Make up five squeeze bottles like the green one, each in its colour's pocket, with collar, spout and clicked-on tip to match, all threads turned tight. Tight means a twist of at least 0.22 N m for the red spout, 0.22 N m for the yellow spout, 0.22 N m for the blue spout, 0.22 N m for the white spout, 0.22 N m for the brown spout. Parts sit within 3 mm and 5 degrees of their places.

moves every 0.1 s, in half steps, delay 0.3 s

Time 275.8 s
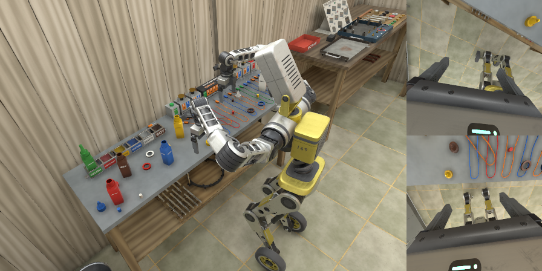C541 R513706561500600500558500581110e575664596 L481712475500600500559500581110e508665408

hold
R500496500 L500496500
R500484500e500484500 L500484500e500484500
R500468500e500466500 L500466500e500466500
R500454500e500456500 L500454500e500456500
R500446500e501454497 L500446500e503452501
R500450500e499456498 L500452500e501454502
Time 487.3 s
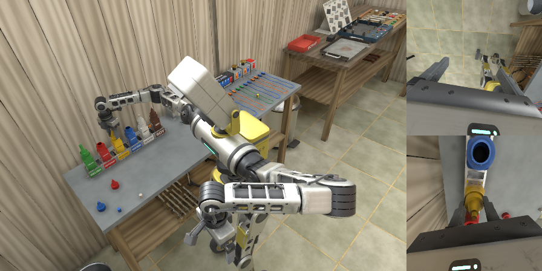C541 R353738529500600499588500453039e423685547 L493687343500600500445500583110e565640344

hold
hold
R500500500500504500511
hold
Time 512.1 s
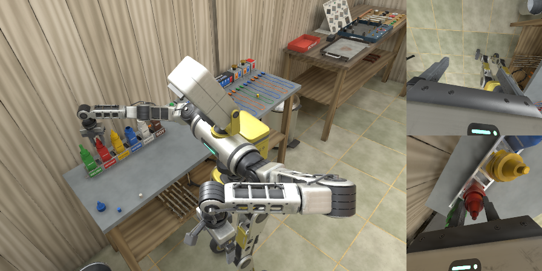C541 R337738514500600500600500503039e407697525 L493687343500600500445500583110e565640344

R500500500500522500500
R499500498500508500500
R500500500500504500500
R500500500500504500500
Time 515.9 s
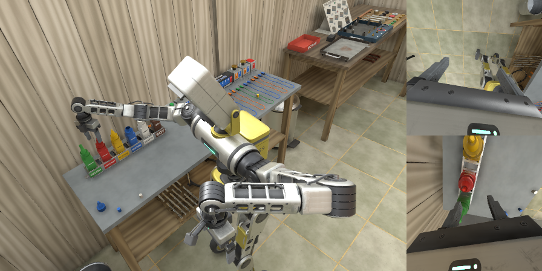C541 R340723501500600500598500478058e404694520 L493687343500600500445500583110e565640344

R514532433499428498500
R512532434499430498500
R513530436500430500500
R513530436500430500500
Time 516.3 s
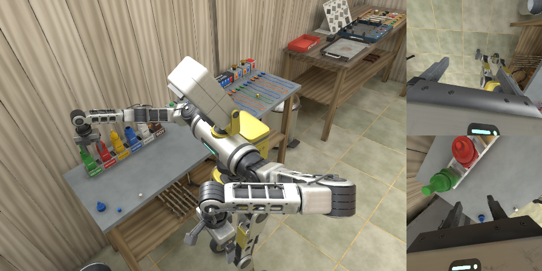C541 R343730486500600500595500531058e404697517 L493687343500600500445500583110e565640344

R512530434500428500500
R512530434500428500500
R512530434500430500500
R512530434500430500500
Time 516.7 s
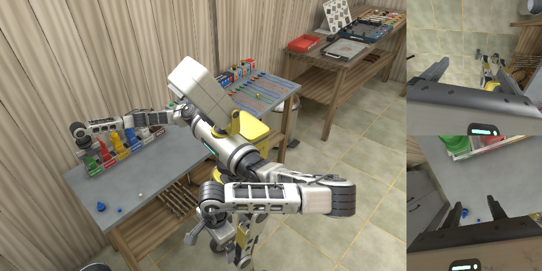C541 R345736474500600500571500570058e403699513 L493687343500600500445500583110e565640344

R511530432499430498500
R512532430499430498500
R514536426500430500500
R513540429500434500500
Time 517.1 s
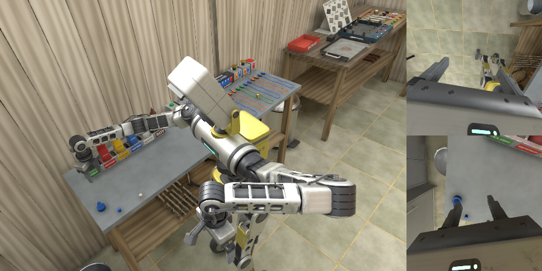C541 R347742459500600500525500597058e402702506 L493687343500600500445500583110e565640344

R512540439500444500500
R509540454500456500500e501504470
R505534472498474501500
R500522488498490501500
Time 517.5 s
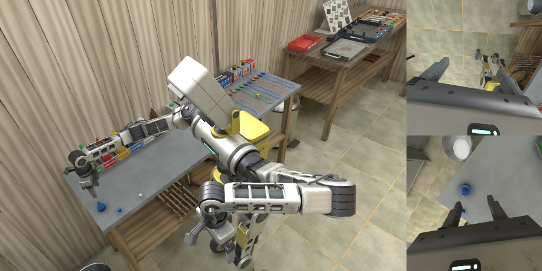C541 R350751442500600500472500596058e401705493 L493687343500600500445500583110e565640344

R501512497
hold
hold
hold
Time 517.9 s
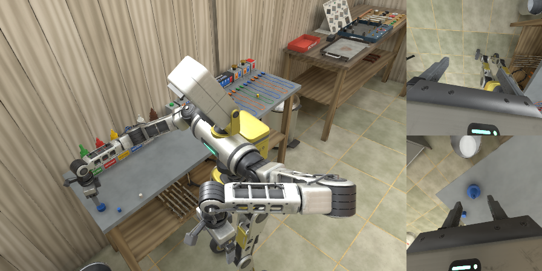C541 R351757439500600500460500592058e401706491 L493687343500600500445500583110e565640344

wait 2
R497512499
R495526498
R496544497
R496554497
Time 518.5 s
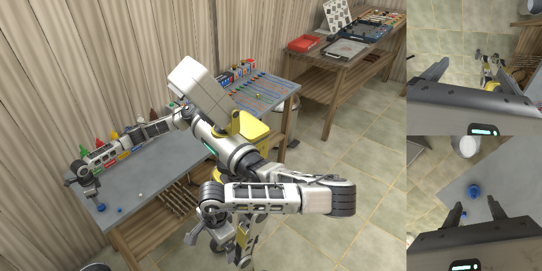C541 R351757439500600500460500592058e401706491 L493687343500600500445500583110e565640344

R497556499
R500550500
R502536499
R500520500500500500500
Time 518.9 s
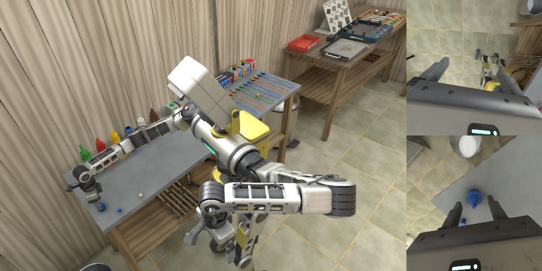C541 R350768438500600500460500592058e403710488 L493687343500600500445500583110e565640344

hold
R500502500
R500500500500500500475
hold
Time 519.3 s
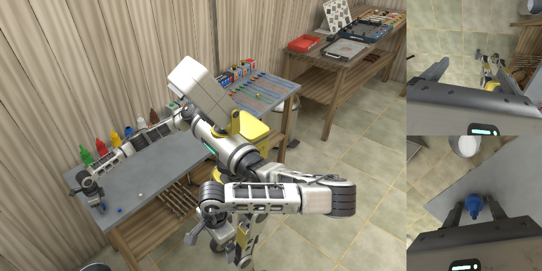C541 R350773438500600500460500592058e403711487 L493687343500600500445500583110e565640344

hold
R500500500
hold
R500500500500500500492
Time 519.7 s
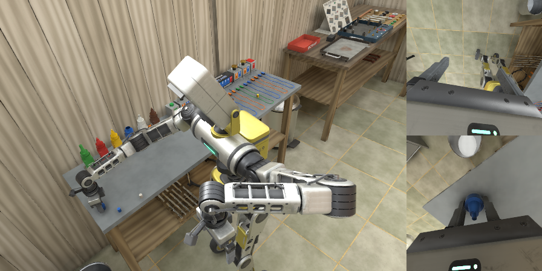C541 R350774438500600500460500592039e404711487 L493687343500600500445500583110e565640344

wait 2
R502484504
R503466510
R512444530500492500500
R523432554500482500500
R532434574499474498500
R536442583501470497500
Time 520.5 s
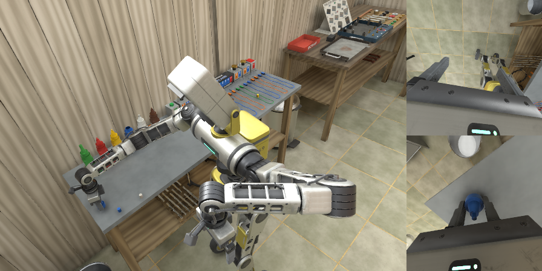C541 R351769440500600500460500592039e403711489 L493687343500600500445500583110e565640344

R539450588501466497500e515468601
R539456592502464499500e522464602
R538462593502462499500
R534464591499462498500
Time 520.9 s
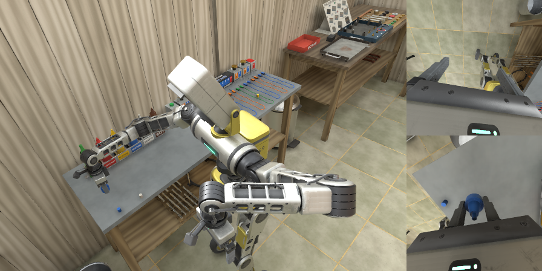C541 R358755455500600500443500582039e404708508 L493687343500600500445500583110e565640344

R531466590499462498500
R527466590501462497500
R521466589501462497500
R517466589499462498500
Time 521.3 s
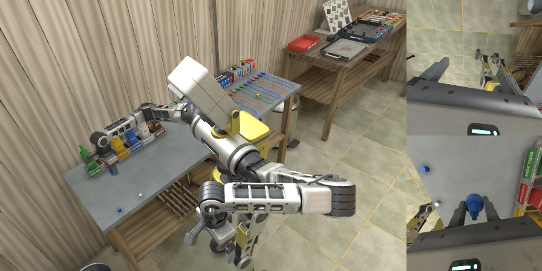C541 R365747475499600500422500563039e410700528 L493687343500600500445500583110e565640344

R512466589500462500500
R511464590500462500500
R507466592500462500500
R502466595502464499500
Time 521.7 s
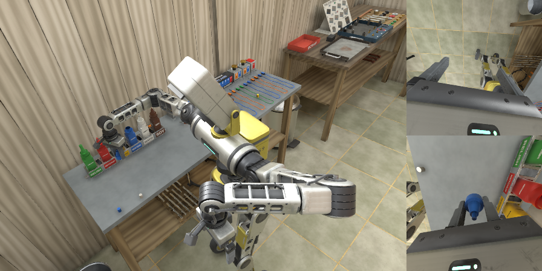C541 R370739497500600500406500535039e423685546 L493687343500600500445500583110e565640344

R497464598502464499500
R496464600500464500500
R496466600500464500500
R497470598500468500500
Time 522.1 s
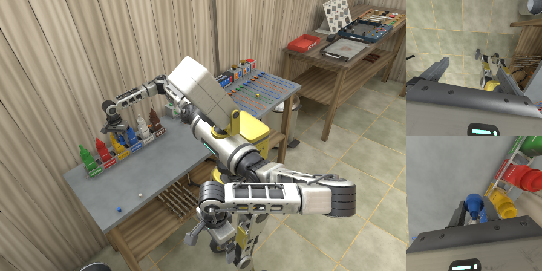C541 R371732514500600500401500512039e431675552 L493687343500600500445500583110e565640344

R496482584500474500500
R495492569500480500500
R497502545502488499500
R499508523
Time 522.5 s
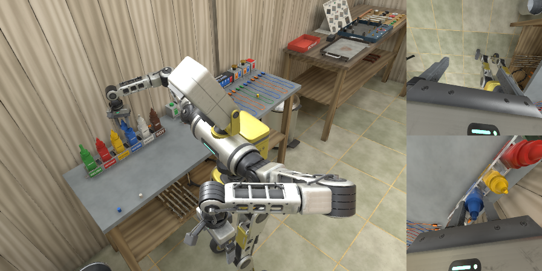C541 R370725536500600500401500488039e439667556 L493687343500600500445500583110e565640344

R500508509
hold
hold
hold
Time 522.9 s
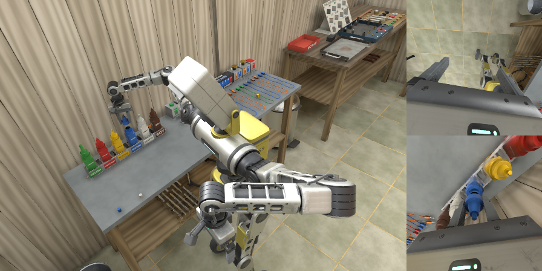C541 R370726544500600500402500480039e440666556 L493687343500600500445500583110e565640344

hold
R498516501
R498534501
R498542501
R498542501
R500532500
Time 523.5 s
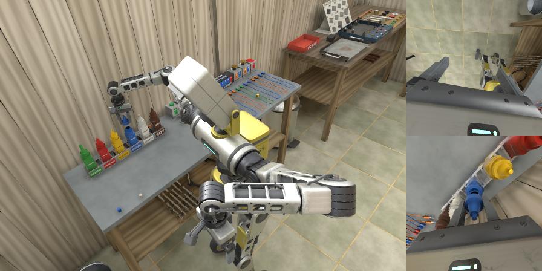C541 R369728544500600500402500480039e440666556 L493687343500600500445500583110e565640344

R500522500498504501490
R499510498498532501500
R500504500500566500500
R500504500502588499500
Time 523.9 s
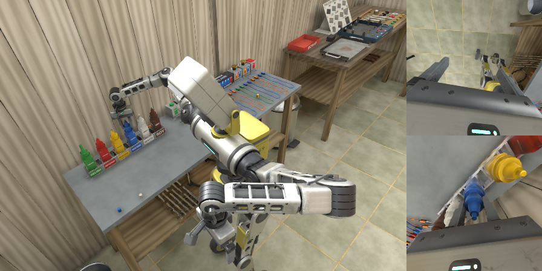C541 R369735545500600500402500480039e439667556 L493687343500600500445500583110e565640344

R500504500500598500500
R501504502500604500500
R501502502500604500500
R500502500500604500500
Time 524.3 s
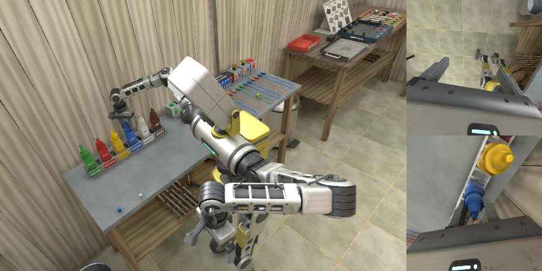C541 R369736544500600500405500530039e439666556 L493687343500600500445500583110e565640344

R500502500500604500500
R500502500500604500500
R500502500500604500500
R500502500500604500500
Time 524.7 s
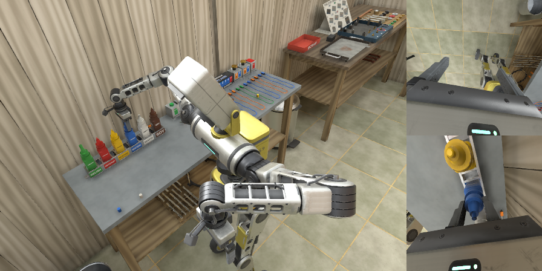C541 R369737544500600500444500583039e439666556 L493687343500600500445500583110e565640344

R500502500500602500500e498504501
R500502500500602500500
R500500500500602500500
R500500500500602500500
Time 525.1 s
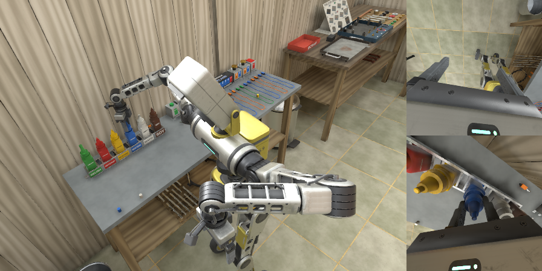C541 R369737544500600500517500599039e439665555 L493687343500600500445500583110e565640344

R500500500500604500500
R500500500500604500500
R500500500502602499500
R500500500502602499500
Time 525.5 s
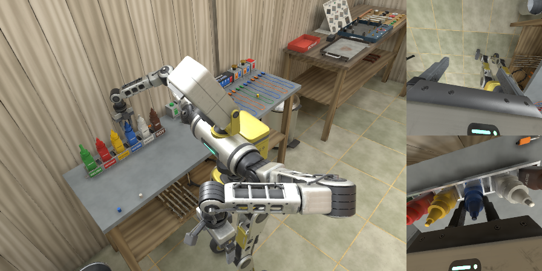C541 R369737544500600500580500561039e439664555 L493687343500600500445500583110e565640344

R501500502500602500500
R501500502502602499500
R500500500502602499500
R500498500502592499500
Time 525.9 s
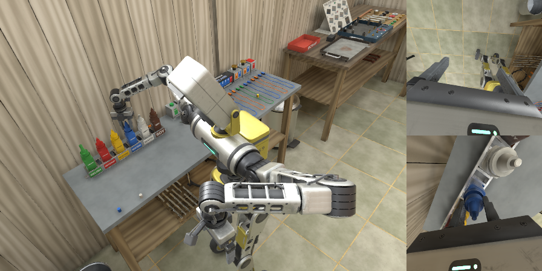C541 R369737544500600500599500489039e438663555 L493687343500600500445500583110e565640344

R500498500500578500500
R501498502500548500500
R501500502500520500512
R500500500
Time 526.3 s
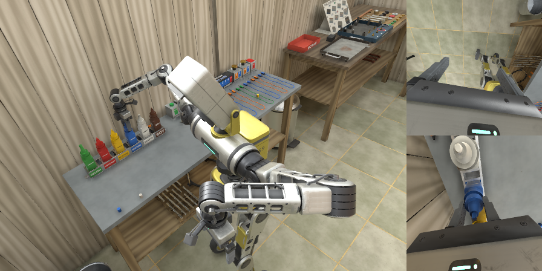C541 R369737544500600500561500421039e438662554 L493687343500600500445500583110e565640344

R500500500500494500500
R500500500500464500500
R502500499500434500500
R502500499500414500500
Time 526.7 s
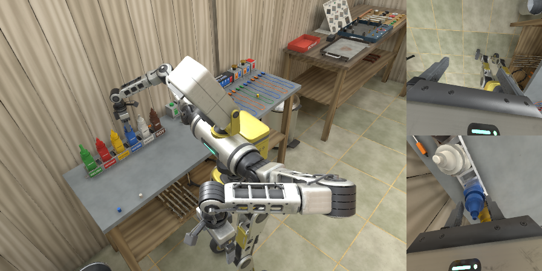C541 R369737544500600500549500413051e438662554 L493687343500600500445500583110e565640344

R500500500500402500500
R500500500500398500500
R500500500500398500500
R500500500500398500500
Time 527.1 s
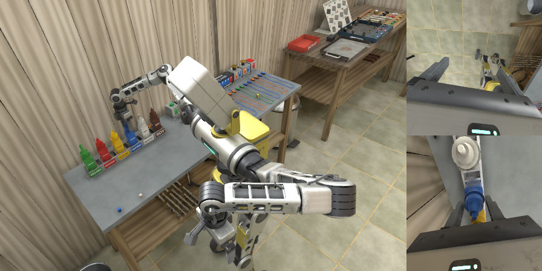C541 R369737544500600500585500448051e438663554 L493687343500600500445500583110e565640344

R500502500500398500500
R499502498499398498500
R499500498499398498500
R500500500500398500500
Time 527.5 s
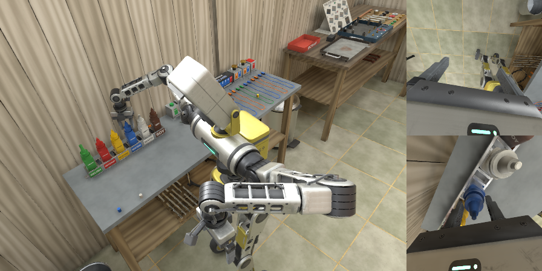C541 R369737544500600500598500521051e439664555 L493687343500600500445500583110e565640344

R501500502500398500500
R501500502500398500500
R500500500500398500500
R500500500500398500500
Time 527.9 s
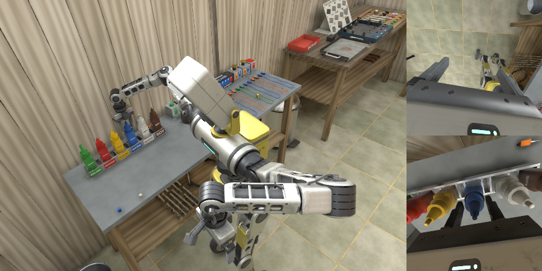C541 R369737544500600500564500577051e439665555 L493687343500600500445500583110e565640344

R500500500500398500500
R500500500499398498500
R500500500499398498500
R500500500500398500500
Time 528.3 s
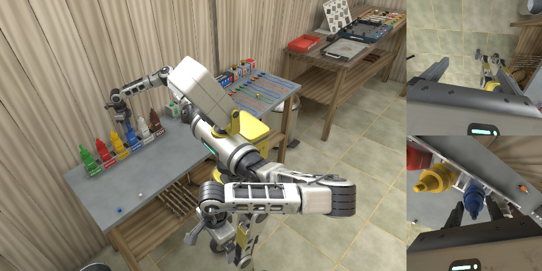C541 R369737544500600500494500600051e439665555 L493687343500600500445500583110e565640344

R500500500500398500500
R500500500500398500500
R500500500500398500500
R500500500500408500500
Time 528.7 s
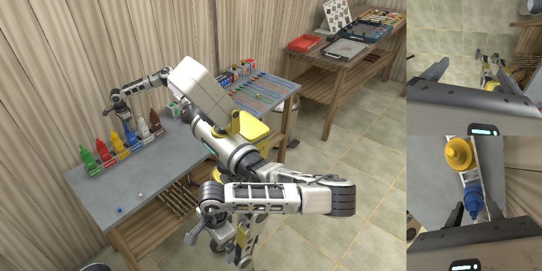C541 R369737544500600500427500569051e439666556 L493687343500600500445500583110e565640344

R500500500500422500481
R500500500500452500500
R500500500500480500500
hold
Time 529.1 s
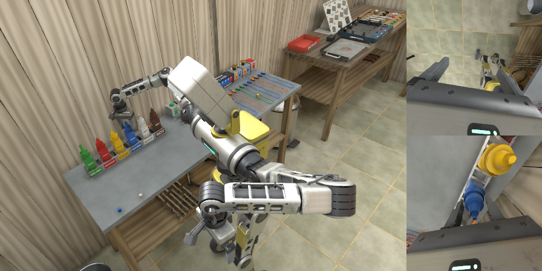C541 R369737544500600500400500496051e439667556 L493687343500600500445500583110e565640344

hold
R500500500500500500490
hold
hold
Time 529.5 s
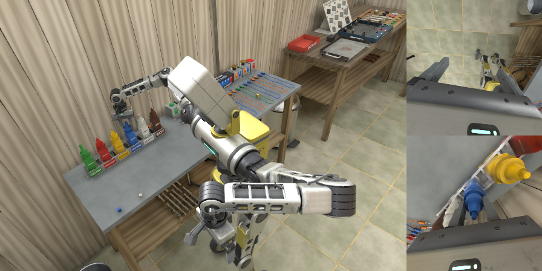C541 R369737544500600500402500480039e439667556 L493687343500600500445500583110e565640344

R500500500500534500500
R500500500500570500500
R500500500500590500500
R500500500500598500500
R500500500500602500500
R500500500500602500500
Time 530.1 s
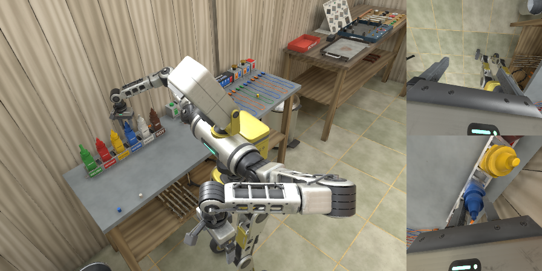C541 R369737544500600500402500522039e439667556 L493687343500600500445500583110e565640344

R500500500500602500500
R500500500501602502500
R500500500503602501500
R498500501502604499500
